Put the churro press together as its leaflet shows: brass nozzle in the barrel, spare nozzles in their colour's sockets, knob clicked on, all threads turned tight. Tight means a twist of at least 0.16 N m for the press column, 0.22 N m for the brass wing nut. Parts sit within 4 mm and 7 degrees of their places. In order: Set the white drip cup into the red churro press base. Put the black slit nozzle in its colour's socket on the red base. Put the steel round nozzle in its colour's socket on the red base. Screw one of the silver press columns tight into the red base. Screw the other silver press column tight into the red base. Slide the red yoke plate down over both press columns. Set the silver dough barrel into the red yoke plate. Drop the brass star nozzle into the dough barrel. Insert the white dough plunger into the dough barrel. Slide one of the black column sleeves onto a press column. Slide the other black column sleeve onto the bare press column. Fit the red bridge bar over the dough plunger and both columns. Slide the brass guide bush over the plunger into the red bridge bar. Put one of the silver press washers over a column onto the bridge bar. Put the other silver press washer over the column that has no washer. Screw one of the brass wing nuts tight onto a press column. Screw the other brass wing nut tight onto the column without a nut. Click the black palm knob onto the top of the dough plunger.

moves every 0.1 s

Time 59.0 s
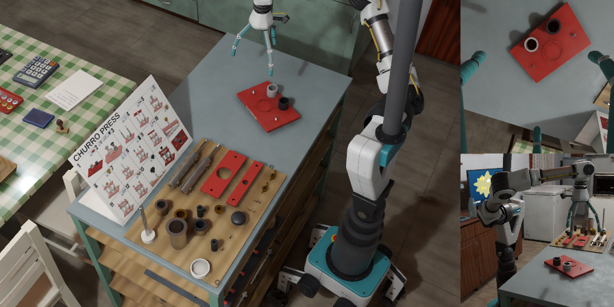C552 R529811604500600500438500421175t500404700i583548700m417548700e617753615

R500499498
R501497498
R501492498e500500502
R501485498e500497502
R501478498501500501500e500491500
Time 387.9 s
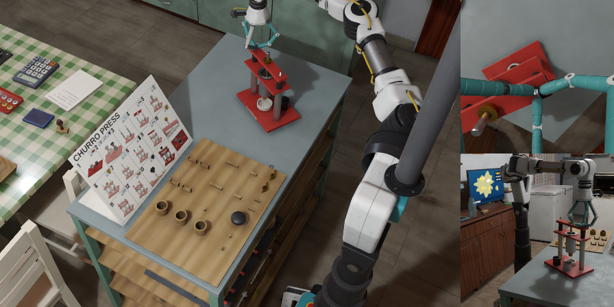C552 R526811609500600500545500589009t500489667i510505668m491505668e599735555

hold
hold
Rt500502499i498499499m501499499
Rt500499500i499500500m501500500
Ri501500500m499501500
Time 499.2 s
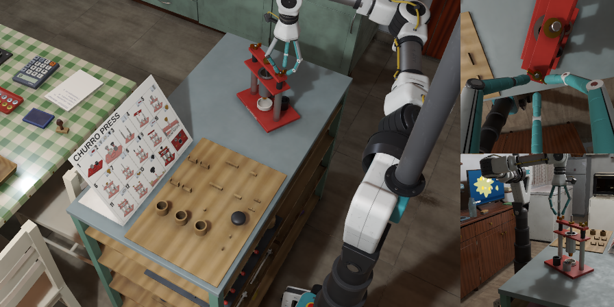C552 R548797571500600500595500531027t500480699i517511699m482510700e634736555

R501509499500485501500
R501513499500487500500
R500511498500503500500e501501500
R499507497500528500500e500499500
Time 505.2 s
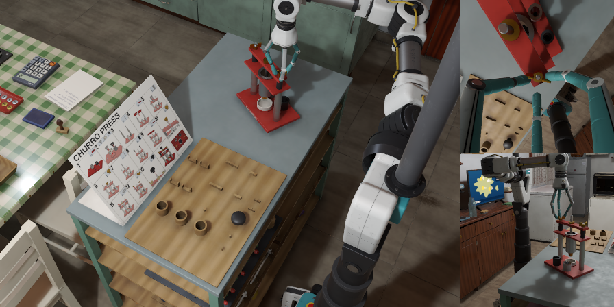C552 R545801569500600500586500449029t500481699i522509700m482510700e633736555

Rt500492502i484503497
R501500501i483504497
Ri482504496
R500500501500505500500t500492502
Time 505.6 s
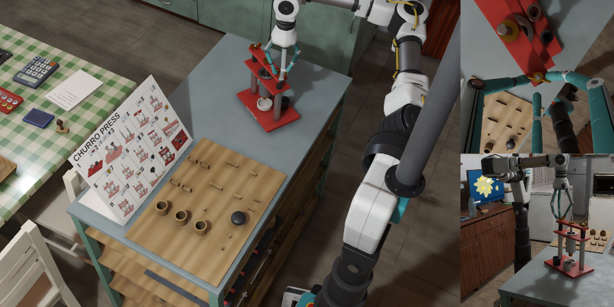C552 R545801569500600500585500448029t500481699i522509700m482510700e633736555

R500500500500509500500t500491502i481504496
R499500499500513500500i480504496
R499500499500515500500i479504495
R499500500500514500500i478505495
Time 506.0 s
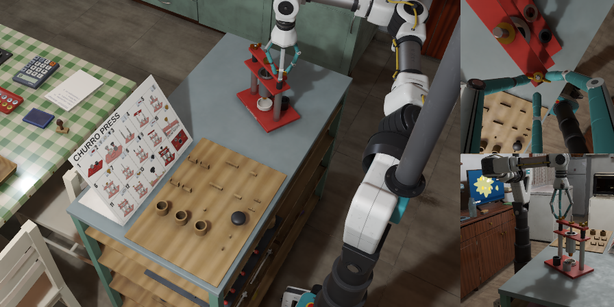C552 R545801569500600500580500440030t500481700i522509700m482510700e633736555

hold
Rt500491501i477505494
Ri476505494
Ri475505494
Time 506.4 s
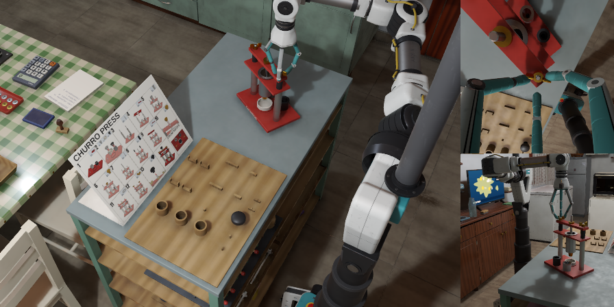C552 R545801570500600500576500435030t500480699i522509700m482510700e632736555

Rt500490502i474506494
R500499499500503500500i473506493
R500499499500508500500
R499499499500513500500i472506493
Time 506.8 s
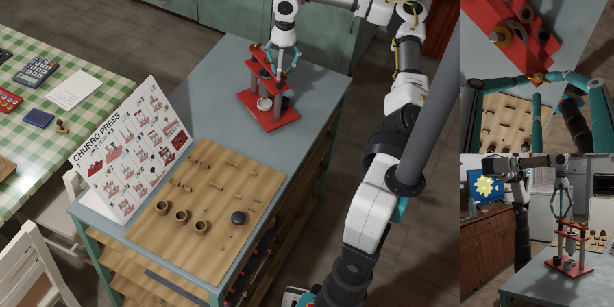C552 R545801570500600500575500434030t500480699i522509700m482510700e632736555

R499499499500518500500t500490502i471506492
R498499500500519500500
Rt500489502i470506492
R500499499500509500500i469506492
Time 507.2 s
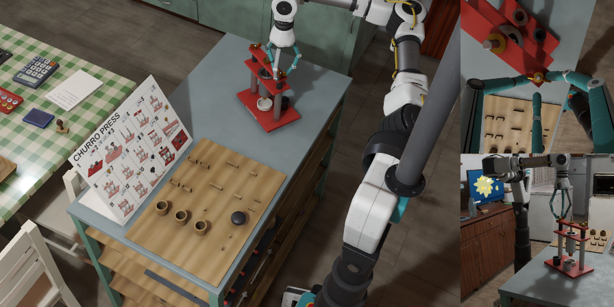C552 R544801570500600500563500422030t500481699i523509700m482510700e631735555

Ri467507491
hold
Ri466507491
Rt500488503i465507491
R501499499499497501500i464507490
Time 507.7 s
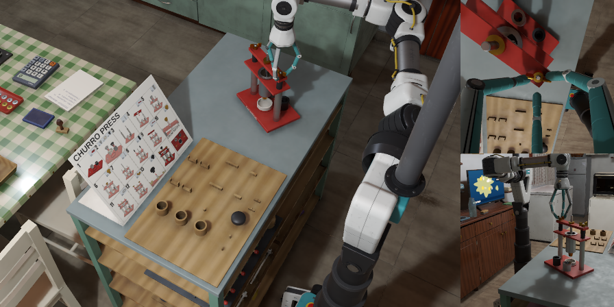C552 R544801570501600501561500421030t500480699i522510700m482510700e631735555

R503499500499488501500i463507490
R504498500500484500500i463507489
R503494500500486500500i464507489
R501490499500492500500i465506489
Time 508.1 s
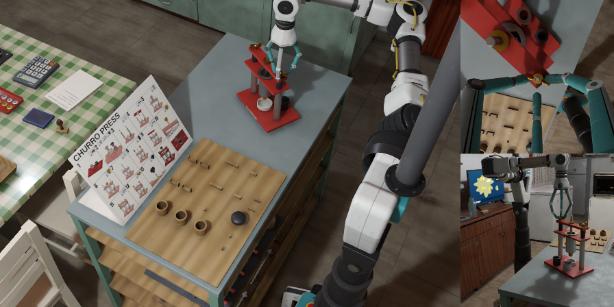C552 R545801570500600500573500432028t500479700i517511700m482510700e632736555

R500485499i467505489
R500483498
R500484497t500492501i469503489
Rt500502499i472501489
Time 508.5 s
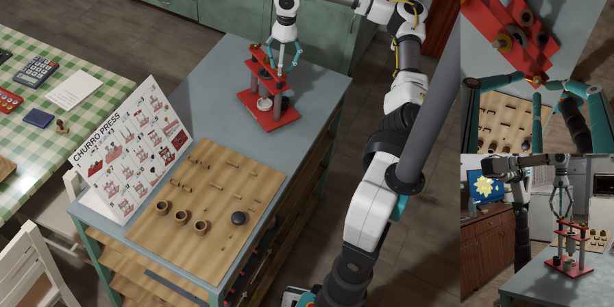C552 R546798572500600500575500434035t500469702i504521697m482510700e633735555

Rt500509498i485494494
Rt500509498i522494508
Ri528494509
R502499499i522497506
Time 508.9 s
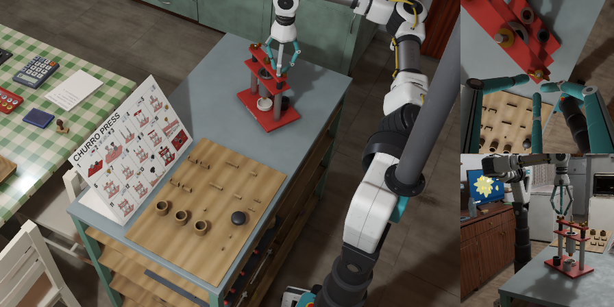C552 R545797570500600500575500434024t500479700i507511697m482510700e632735555

Rt500501500i510499502
R502499499i504500501
R502499500
hold
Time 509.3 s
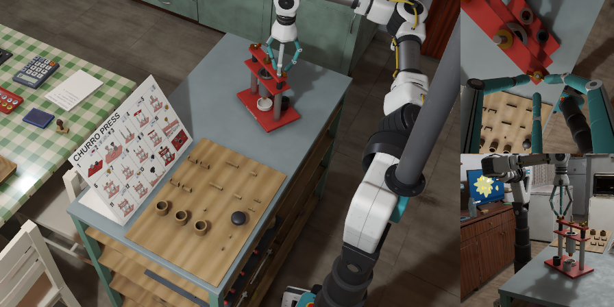C552 R545797570500600500575500434028t500480700i517510700m482510700e632735555

Ri501500500
hold
hold
R500491496t500495500i505503500m496503500e500495499
R498485491t500489500i509505500m491506500
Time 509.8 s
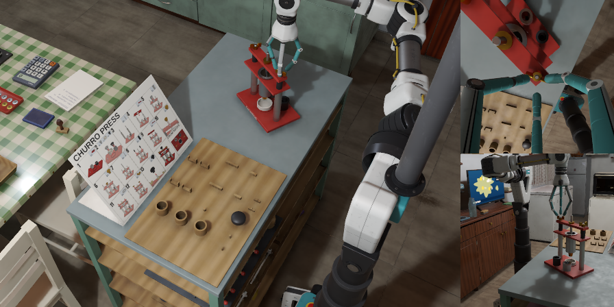C552 R545797570500600500575500434031t500478700i519511700m481511700e633735555

R494487478t500485500i513507500m487508500
R489497462t500489500i510506500
R484511449
R482520441
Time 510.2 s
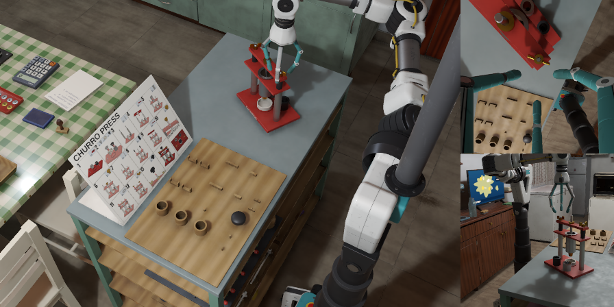C552 R542795561500600500575500434061t500463700i532518700m468518700e630733555

R480525438
R481526437e479498502
R480527437e475497502
R481527437e471495501
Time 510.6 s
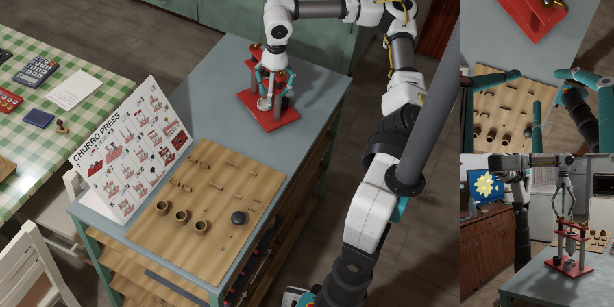C552 R536804542500600501575500434062t500463700i532519700m468518700e623732556

R480528437e466495500
R481528437
R481528437
R481527437
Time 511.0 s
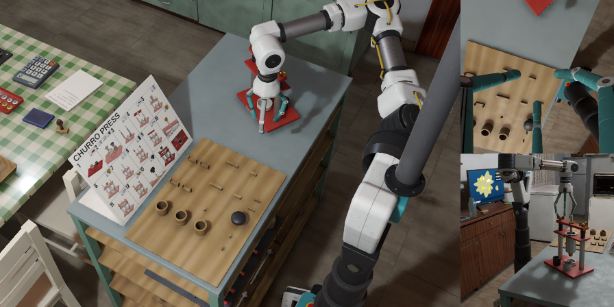C552 R529813522500600501575500434062t500463700i532519700m468518700e610730555

R481527437
R481527437
R480527437e444503487
R481527437e443503484
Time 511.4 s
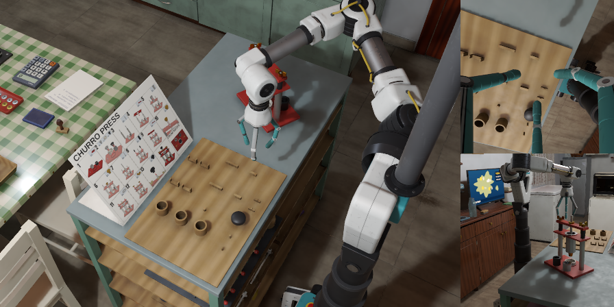C552 R522822502500600500575500434062t500463700i532519700m468518700e591730553

R481527437e442503480
R481527437
R481528437
R481528438
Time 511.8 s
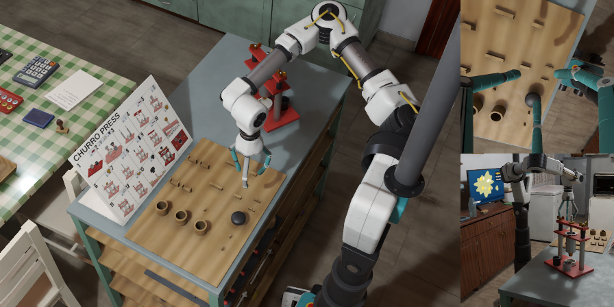C552 R516832482500600500575500434062t500463700i532519700m468518700e571731545

R482529441
R484530447
R488531460
R493529475e477517483
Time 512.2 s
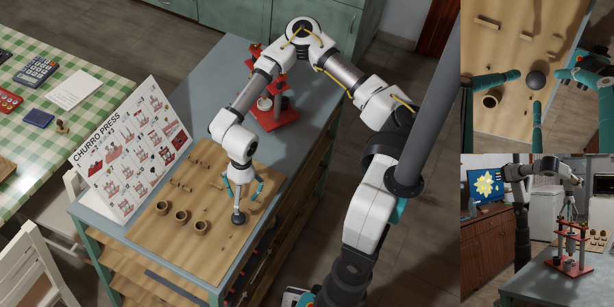C552 R510842465500600500575500434062t500463700i532519700m468518700e553737535

R497521488
R500511495
hold
hold
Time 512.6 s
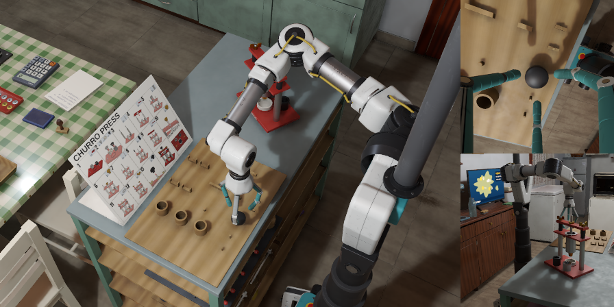C552 R509847462500600500575500433062t500463700i532519700m468518700e550740532

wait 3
R499499498
hold
hold
R499499498
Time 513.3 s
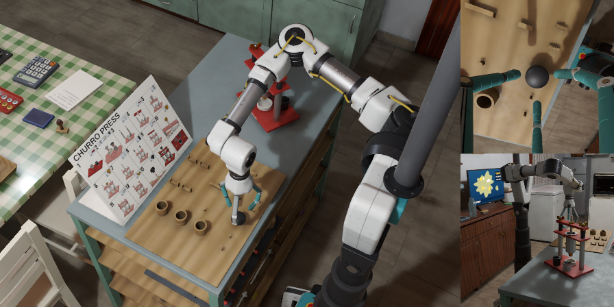C552 R509847462500600500575500434062t500463700i532519700m468518700e550740532

hold
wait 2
R501505499
R501512499
R501519499
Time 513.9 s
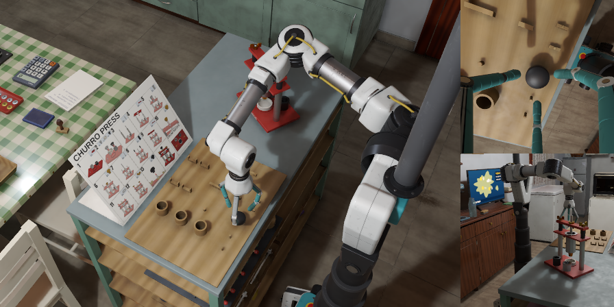C552 R509849462500600500575500434062t500463700i532519700m468518700e550741532

R500523499
R501521499
R501517499
R501510499
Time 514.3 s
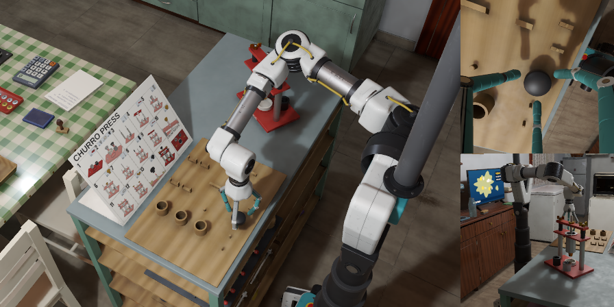C552 R509856462500600500575500434062t500463700i532519700m468518700e549745531

hold
hold
Rt500503500i497498500m503498500
Rt500505500i496497500m505497500
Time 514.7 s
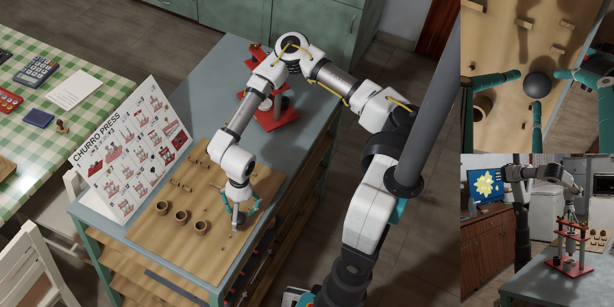C552 R509857462500600500575500434060t500464700i532518700m468518700e549746531

Rt500505500i496497500m505497500
Rt500505500i495497500m505497500
Rt500505500i495498500m505497500
Rt500505500i495498500m505497500
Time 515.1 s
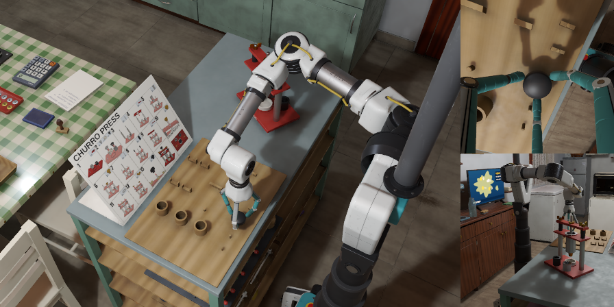C552 R509857462500600500575500434045t500471700i526515700m475514700e549746531

Rt500505500i495497500m505497500
Rt500505499i494497499m507496498
Rt500513496i484491495m517490494
Rt500521493i474485490m527485489
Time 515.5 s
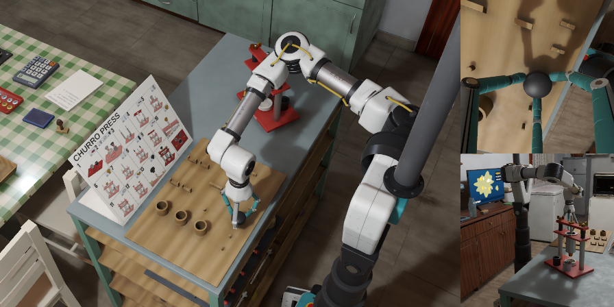C552 R509857462500600500575500434041t500474699i524514700m477513700e549746531

Rt500522492i471483488m529483488
Rt500521494
Rt500520494
hold
hold
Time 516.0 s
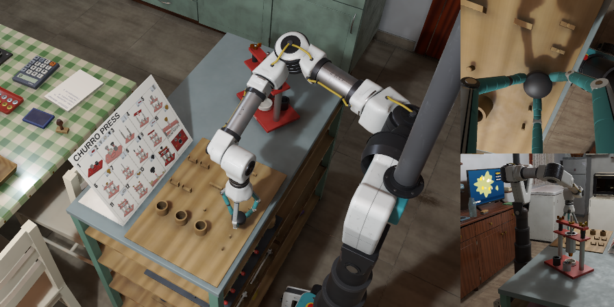C552 R509857462500600500575500434040t500474698i524514699m478513699e549746531

R500490498
R500480499
R501469504
R503463512
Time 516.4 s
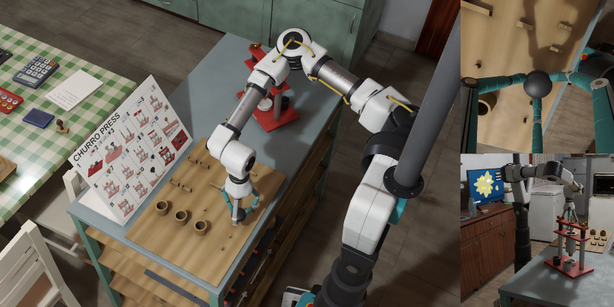C552 R509851463500600500575500434040t500474698i524514699m478513699e550743532

R507460528e530475522
R509460544e544475531
R512461555
R513463560
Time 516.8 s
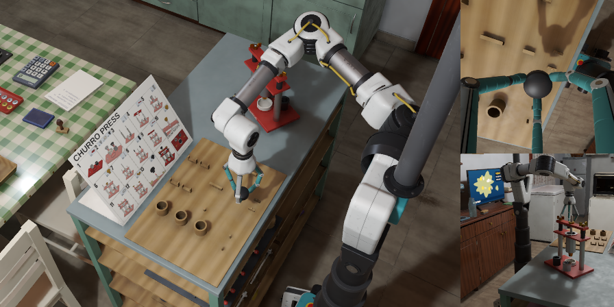C552 R512838477500600500575500434040t500474698i524514699m478513699e562735540

R513463562
R513463562501500499500
R513464562
R513464562e556490518
